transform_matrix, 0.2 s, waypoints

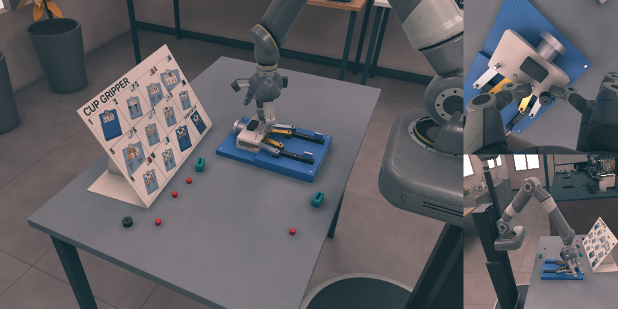R 529 -169 65, 0 -1 -100, 57 -82 0, 30, tips 0 -28 158, 30 120 161, 0 25 160, -30 123 159. Base. Camera 183 821 750, 33 -72 -61, -91 -42 0
matrix: 0.823 0.568 -0.002 0.529 0.568 -0.823 -0.005 -0.169 -0.005 0.003 -1.000 0.065; gripper: 0.030; thumb: 0.000 -0.028 0.158; index: 0.030 0.120 0.161; middle: 0.000 0.025 0.160; ring: -0.030 0.123 0.159
base: 0.000 0.000 0.000

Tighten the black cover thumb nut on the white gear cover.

matrix: 0.827 0.562 0.000 0.520 0.562 -0.827 -0.004 -0.169 -0.003 0.003 -1.000 0.065; thumb: 0.000 -0.027 0.158; index: 0.030 0.123 0.157; ring: -0.030 0.125 0.156
